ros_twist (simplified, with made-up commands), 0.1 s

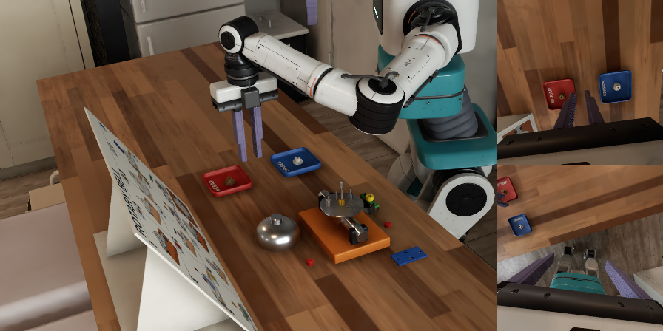R 304 19 1166, 0 0 -100, 0 -100 0, 128. L 448 365 973, 1 0 -100, -90 -43 -1, 23. Base. Camera 310 1528 1616, 11 -86 -50, -99 -7 -9

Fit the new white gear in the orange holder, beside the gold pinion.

right_twist: {linear: {x: 0.000, y: 0.000, z: 0.000}, angular: {x: 0.00, y: 0.00, z: 0.00}}
right_gripper: {position: 0.128}
left_twist: {linear: {x: -0.206, y: -0.103, z: -0.001}, angular: {x: 0.00, y: 0.00, z: 0.00}}
left_gripper: {position: 0.023}
cmd_vel: {linear: {x: 0.000, y: 0.000}, angular: {z: 0.00}}
